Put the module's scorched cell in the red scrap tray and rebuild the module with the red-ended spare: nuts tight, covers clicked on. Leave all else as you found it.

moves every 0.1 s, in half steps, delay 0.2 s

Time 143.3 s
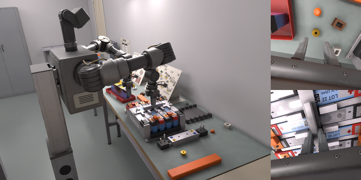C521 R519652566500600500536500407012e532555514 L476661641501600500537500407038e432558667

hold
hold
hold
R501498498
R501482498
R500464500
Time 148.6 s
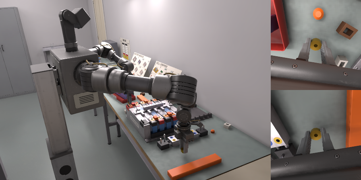C521 R551674480500600500537500407025e538570431 L476674641500600500537500407025e433568667

R498386578499458502500 L514386424499452502500e533430476
R498394606499442502500 L521396396499436502500e556434460
R496424627497430501500 L522426376499424502500e577454446
R496454640500424500500e521450635 L524456366499416502500e591458430
R495480642500422500500e513458644 L524482359499412502500e602468413
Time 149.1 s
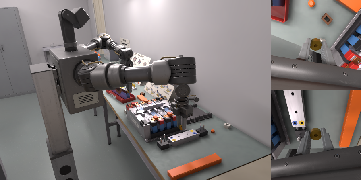C521 R550646493500600501560500420025e540553438 L478646627501600500563499422025e437551664

R495492642500422500500e505472643 L524494359499412502500e601482404
R495498642501422498500e497486642 L523498357500412500500e596498400
R493500641503424499500e489502635 L524500359498412499500e589508397
R493500641502422501500 L523500361498412499500
R493498641502422501500 L523500363498414499500e571498382
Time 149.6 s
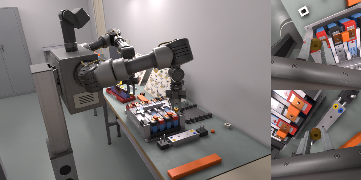C521 R549639528500600499597500474025e543545473 L484640594500600501599500484025e460545643

R494500637501424498500 L520500375500422500500e558488383
R494498637501426498500 L517502389500430500500e545494395
R494498616501436498500 L511518421498450499500e530518428
R496500595503448499500 L508534452498468499500
R499514564503464499500 L504534478498484499500
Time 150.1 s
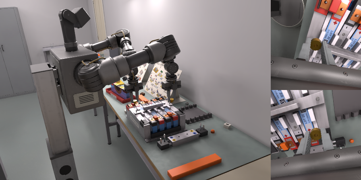C521 R548640563500600499592501539025e534545508 L490640561500600501586500551025e477545614

R499528536500480500500 L503520493
R500532511500492500500 L500508500
R499526502 L500502500
R501514498
hold
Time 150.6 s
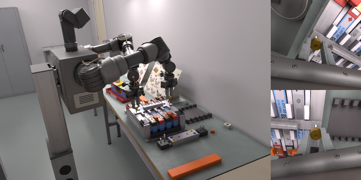C521 R547644577500600500578500563025e525550523 L491646555500600500577500564025e480550609

hold
hold
R500506500 L500506500
R497512501 L500512500
R497520501 L500520500
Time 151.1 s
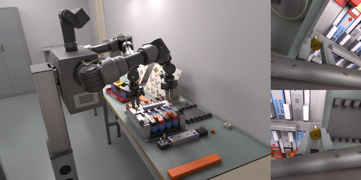C521 R547646577500600500578500563025e526551523 L491646555500600500577500563025e480550609

R499522502 L499520502
R500520500 L497518501
R500512500 L498512499
R500506500 L500508500
hold
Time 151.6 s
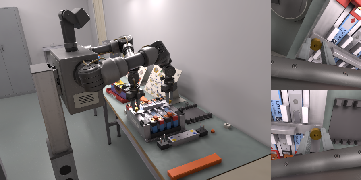C521 R547650577500600500578500563025e526555524 L491650555500600500577500563025e480554609

hold
R500504500500530500500 L500504500502530501500
R500504500500560500500 L500504500502562501500
R500504500500590500500 L500504500502592501500e502482490
R500504500500606500500 L500504500500608500500
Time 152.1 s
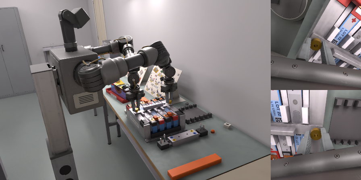C521 R547650577500600500581500559025e526555524 L491651555500600500581500559025e481554608

R500504500500616500500 L500504500501618498500
R500504500500618500500 L498504499501620498500e500476483
R500504500500618500500e505518498 L497504501500620500500
R498504499500618500500e501506498 L497504501500620500500
R498504499500618500500 L497504501501620498500
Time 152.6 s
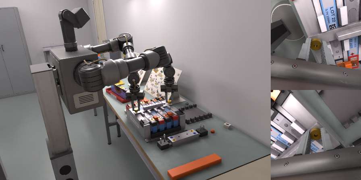C521 R547650577500600500597500475025e527561523 L491651555500600500596500474025e481549606

R498504499500618500500e503504499 L497504501500622500500
R497504501500618500500e502500501 L497504501500622500500
R497504501500616500500e502498501 L497504501500620500500
R497504501500618500500e503504499 L497504501500620500500
R497504501500616500500e500502500 L497504503500620500500e500502500
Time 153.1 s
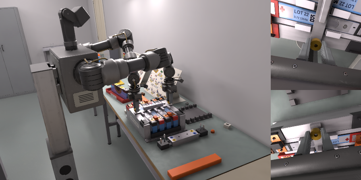C521 R547651577500600500531500405025e527562523 L491651555500600500528500404025e481543602

R497504501500618500500e502500501 L497504503500622500500
R497504501500618500500e499500502 L497504503500620500500e500502500
R497504501500618500500e499502502 L497504503500620500500e500506504
R497504501500616500500e498504499 L497504503500620500500
R499504504500618500500e499502502 L497504503500622500500e501498498
